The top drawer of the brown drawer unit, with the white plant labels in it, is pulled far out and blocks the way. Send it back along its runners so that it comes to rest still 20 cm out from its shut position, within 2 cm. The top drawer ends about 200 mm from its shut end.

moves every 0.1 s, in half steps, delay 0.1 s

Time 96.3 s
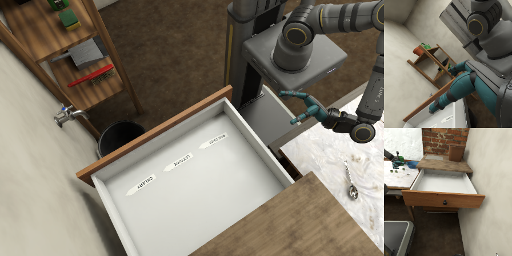C564 R558686354402495482482499598080t513490603i518589604m503590605e620639393

hold
R498500498496504498500
R496500498488510496500
R490500498474524491500
R482502499460540485500
R472502499447554482500
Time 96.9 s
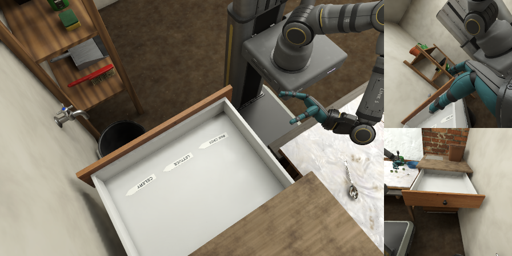C564 R557686355401496490490508599080t513490603i518589604m503590605e617639391

R466502499439562482500
R460500501438568484500
R454498501436570484500
R448496504438572486500e437484470
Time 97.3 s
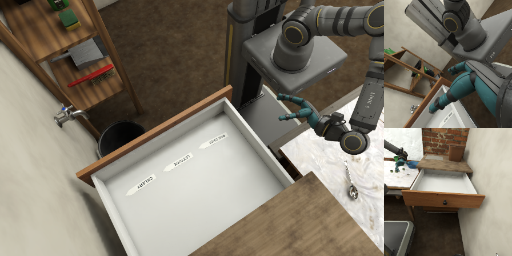C564 R551687356404509525526540588080t513490603i518589604m503590605e608637384

R444496506440574488500e435484474
R438496508442576490500e431484478
R432496510444578492500e425482480
R426496512446578494500e422482484
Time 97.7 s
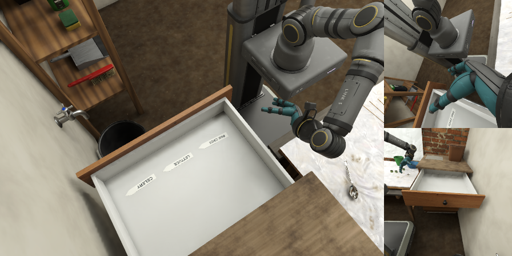C564 R543687358423529556560562551080t513490603i518589604m503590605e597634380

R422494512450580493500e420486486
R416494514452582493500
R412494517454584495500
R407496519456584495500
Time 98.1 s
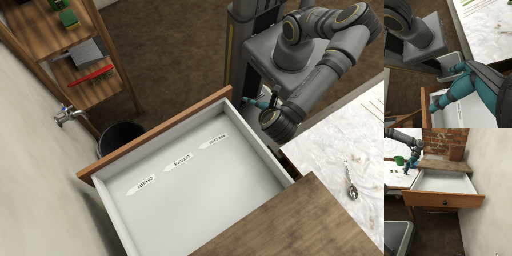C564 R531687361455550574574567499080t513490603i518589604m503590605e583632378

R405496521458584495500
R401498521462584495500
R397498523464586495500e402512505
R395500523466586495500e400518509
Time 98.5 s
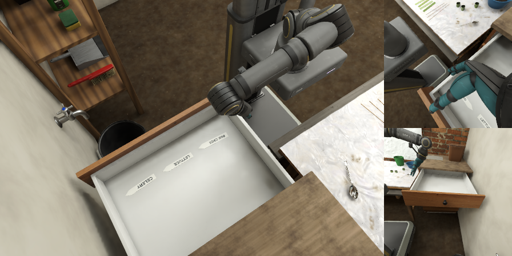C564 R516687364494569573563559450080t513490603i518589604m503590605e567633379

R393502523466586495500
R391504523468586495500
R389506523468586493500
R389510523470584493500
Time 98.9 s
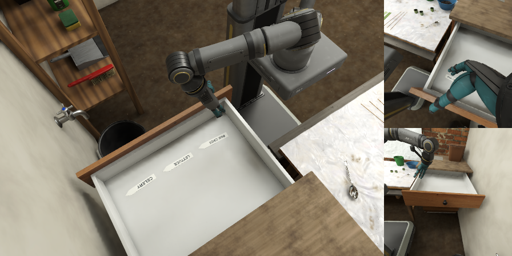C564 R500688367528580553530545416080t513490603i518589604m503590605e550636382

R389514521470584491500
R390518517470584491500
R392522515470584491500
R394526511470582491500e441532540
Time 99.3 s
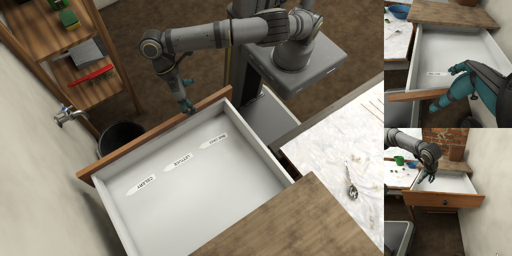C564 R482690370550585519488529405080t513490603i518589604m503590605e536641390

R396532507468580491500e451534533
R400540499468580493500
R404550493466580493500
R411564483466576493500
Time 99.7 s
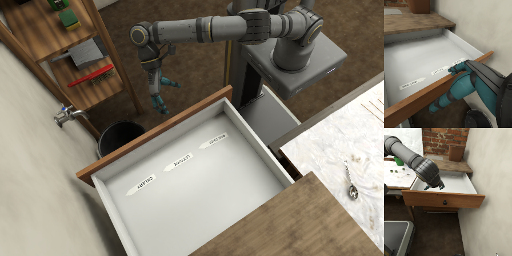C564 R464695370554582479447514416080t513490603i518589604m503590605e528646396

R423582470466572493500
R443592460470562495500
R467594455476548497500
R487582460484532498500
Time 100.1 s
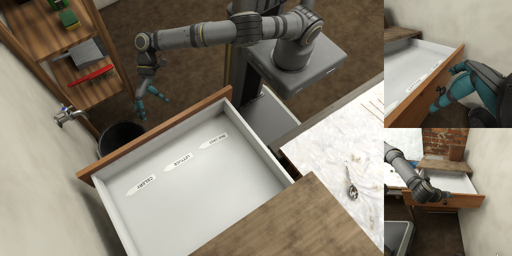C564 R451707365542572445419503442080t513490603i518589604m503590605e525651396

R501562470
R505540482496508500500
hold
hold
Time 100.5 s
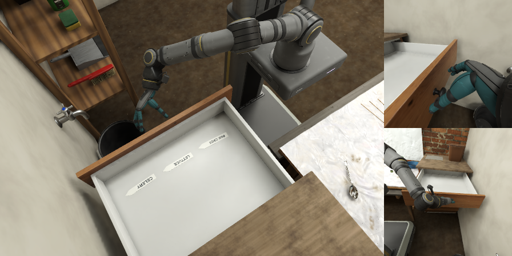C564 R450717360536569437413500450080t513490603i518589604m503590605e525653394

hold
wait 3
R502498498
R504496496
hold
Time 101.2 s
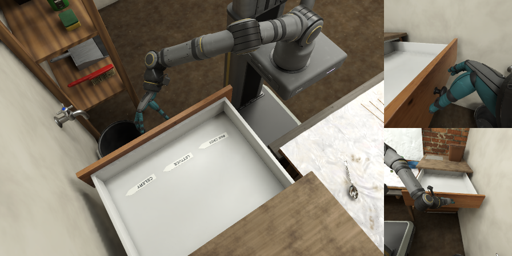C564 R450718360536569437413500451080t513490603i518589604m503590605e525653394

hold
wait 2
R504500496
R508500490
R513500482e508500486
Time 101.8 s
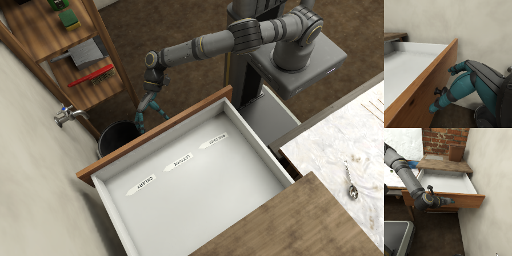C564 R451717359536569437413500451080t513490603i518589604m503590605e525653394

R517498473
R525498463
R531498453
R538500441
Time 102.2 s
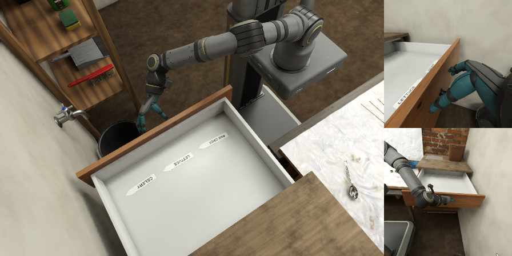C564 R453717355536569437413500451080t512489603i518589604m503590605e528651391

R548500425498498500500
R556502414t504500500
R557502410
R559500410t504501500i502499500
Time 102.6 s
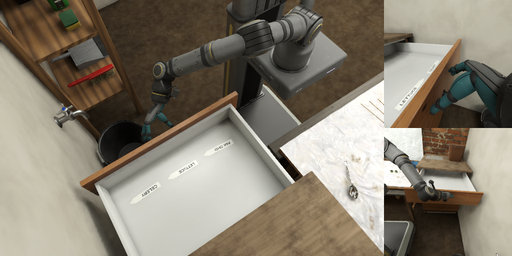C564 R460717344536568436413500451080t511489603i517590604m503590605e534648386

R559500408t504501501e543488467
R559500408t504502501i502499500e543492467
R559500408498498498500t505502501i502499501
R559500410
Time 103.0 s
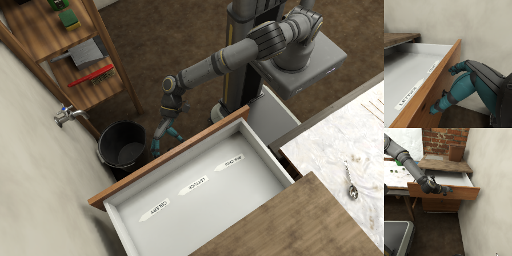C564 R469717330536568436413500450080t512488603i517590604m503590605e541646381

R557500412
R554498418t504502501
R548498427
R540498437i502498501
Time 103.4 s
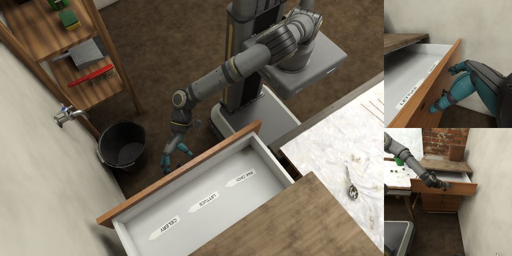C564 R477717317537568436413500450080t513489603i518590604m503590605e546646378

R533498449
R525498461
R517500473i501499500
R512500484
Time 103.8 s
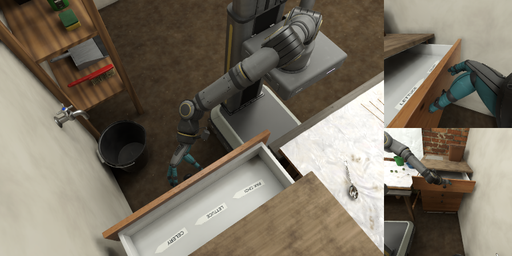C564 R482717310537568436413500450080t514490603i519589604m503590605e548646376

hold
hold
Rt502501500
Ri500502499
hold
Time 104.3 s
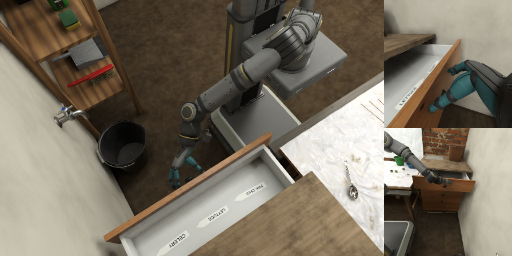C564 R482717308537567436413500450080t514489603i518587605m503590605e549646376

R502498500i500503499
R496496510
R487486528t502502500i501504499
R476474553
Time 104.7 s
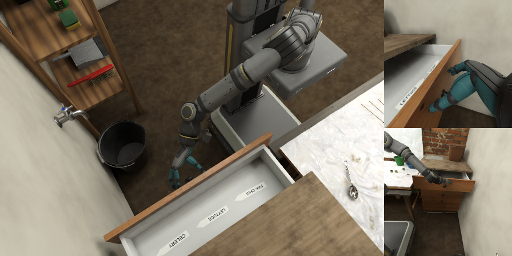C564 R482717309537567436414500450080t515490603i518588605m503590605e548645377

R472456573502500502500t498499500i500501500
R474438585
R482428585504500502500
R490426574e515452532
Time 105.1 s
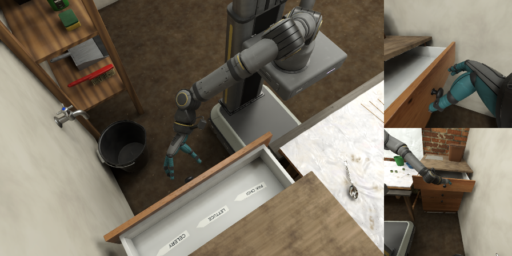C564 R478710321536568437413500450080t513489603i518589604m503590605e548638382

R498436556
R501452538
R503470522
R502484512
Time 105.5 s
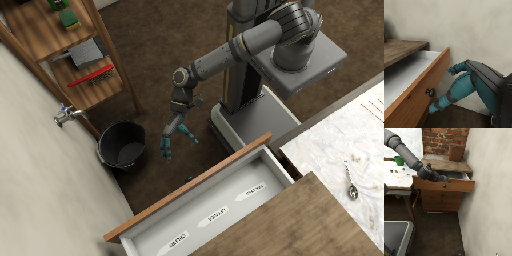C564 R477700330536569437413500450080t513489603i518588604m503590605e550633385

hold
hold
hold
hold
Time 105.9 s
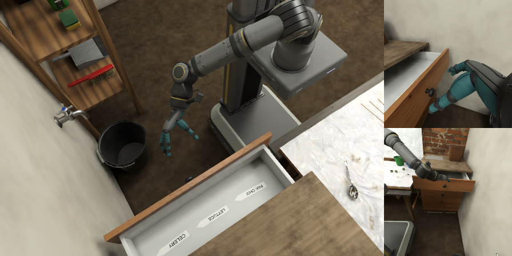C564 R477699331536569437413500450080t513489603i518588604m503590605e550632386

hold
hold
hold
hold
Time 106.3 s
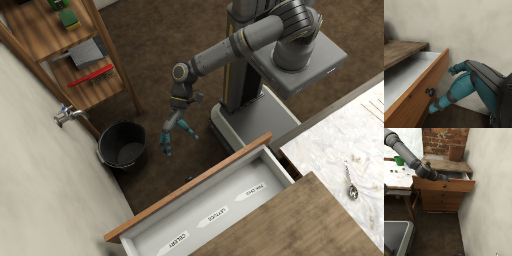C564 R477699331536569437414500450080t513489603i518588604m503590605e550632386

hold
hold
hold
hold
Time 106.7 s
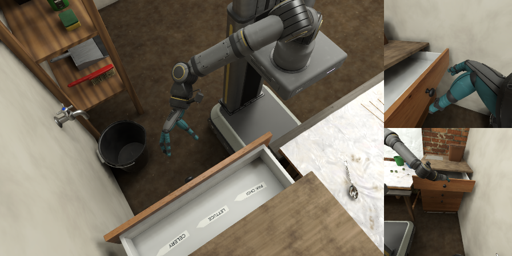C564 R477699331536569437414500450080t513489603i518588604m503590605e550632386

done
